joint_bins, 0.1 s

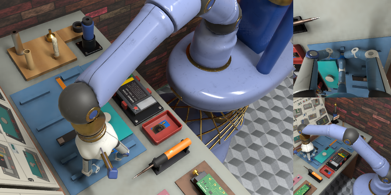R joints -17 46 -5 65 9 78 50, 582 152 10, -17 4 -98, 76 -63 -16, 12, tips 0 -14 133, 13 7 133, -13 7 132. Torso joints 373. Camera 760 442 707, -43 -44 -79, -79 60 10

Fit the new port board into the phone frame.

128 128 128 130 128 127 128 22 128 128 128 128 128 128 128 128 128 128
